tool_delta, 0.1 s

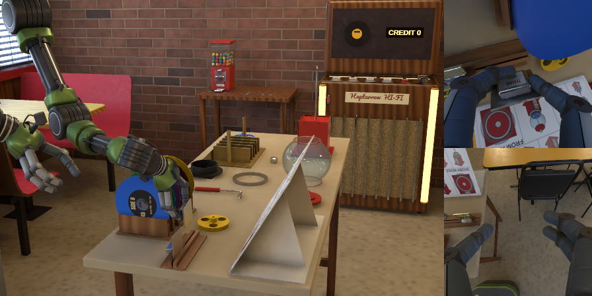R -345 377 1072, 72 67 -19, -25 0 -97, 66, tips 0 -42 145, 12 41 147, -12 41 147. L -124 582 1381, 32 93 18, 43 -31 85, 28, tips 0 22 144, 12 -12 143, -12 -33 147. Base. Camera 690, 0 28 96, 100 2 0

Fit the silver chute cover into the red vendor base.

R496492507500500500501t500500500i500500500m500500500 L497507491500500500486t500489497i500499501m500525493 B500500500
